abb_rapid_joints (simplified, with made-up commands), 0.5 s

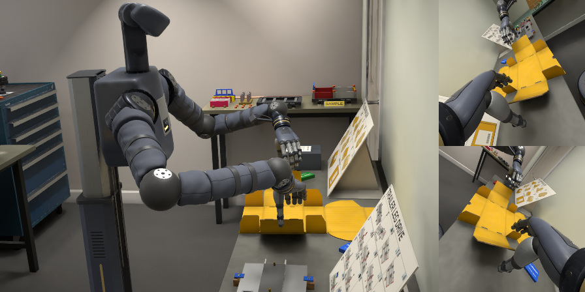R joints 48 63 -59 104 109 -51 -51, 482 -201 119, 4 22 -98, 29 93 22, 91, tips 15 -6 124, 21 99 126, 4 102 126, -12 102 122, -27 99 105. L joints 26 45 -20 99 92 -78 -54, 493 217 119, 4 -22 -98, -22 95 -22, 94, tips 15 8 124, 21 -101 125, 4 -101 125, -12 -102 122, -28 -101 104. Torso joints 712. Base. Camera 447 -1646 736, -9 96 -28, 100 8 -6
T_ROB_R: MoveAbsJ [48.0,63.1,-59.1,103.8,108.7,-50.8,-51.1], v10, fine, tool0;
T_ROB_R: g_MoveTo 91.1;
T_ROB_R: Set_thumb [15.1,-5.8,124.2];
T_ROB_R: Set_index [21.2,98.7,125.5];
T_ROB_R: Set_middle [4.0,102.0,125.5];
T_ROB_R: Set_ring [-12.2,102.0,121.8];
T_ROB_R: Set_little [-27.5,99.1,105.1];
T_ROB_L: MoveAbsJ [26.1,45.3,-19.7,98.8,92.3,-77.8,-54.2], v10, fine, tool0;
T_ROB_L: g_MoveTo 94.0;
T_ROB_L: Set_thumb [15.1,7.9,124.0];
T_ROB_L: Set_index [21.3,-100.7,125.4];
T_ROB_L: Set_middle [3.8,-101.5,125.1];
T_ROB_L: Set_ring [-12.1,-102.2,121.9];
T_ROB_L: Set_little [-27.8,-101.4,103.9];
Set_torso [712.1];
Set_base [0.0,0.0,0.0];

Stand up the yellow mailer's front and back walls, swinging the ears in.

T_ROB_R: MoveAbsJ [55.2,51.1,-61.2,91.1,109.6,-64.2,-50.1], v150, fine, tool0;
T_ROB_R: g_MoveTo 47.0;
T_ROB_R: Set_thumb [15.0,18.5,124.7];
T_ROB_R: Set_index [21.1,77.1,125.9];
T_ROB_R: Set_middle [4.1,78.9,125.5];
T_ROB_R: Set_ring [-12.2,78.7,121.7];
T_ROB_R: Set_little [-27.4,76.6,109.3];
T_ROB_L: MoveAbsJ [16.4,48.3,-16.9,114.2,85.9,-68.7,-59.4], v150, fine, tool0;
T_ROB_L: g_MoveTo 49.5;
T_ROB_L: Set_thumb [15.1,-16.9,124.4];
T_ROB_L: Set_index [21.3,-77.7,125.6];
T_ROB_L: Set_middle [3.8,-77.4,125.0];
T_ROB_L: Set_ring [-12.1,-80.6,121.8];
T_ROB_L: Set_little [-27.9,-83.8,108.8];
